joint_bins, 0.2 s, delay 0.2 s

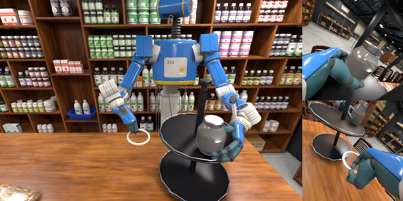R joints 24 26 5 95 52 -91 -18, 583 -243 188, -13 16 -98, 83 56 -1, 0, tips 18 35 106, 19 53 108, 6 45 63. L joints 41 16 -10 64 75 -41 28, 752 29 261, 8 -95 -29, -99 -10 3, 71, tips 15 -5 125, 20 -92 125, 4 -90 125. Torso joints 774. Base. Camera 1132 -153 581, -92 -2 -40, -1 100 -1

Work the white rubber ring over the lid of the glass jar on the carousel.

151 130 125 120 129 116 141 0 128 128 128 128 128 128 128 128 128 128 128 128 128 128 128 128 150 128 128 128 128 128 128 128 128 128 128 128 128 128
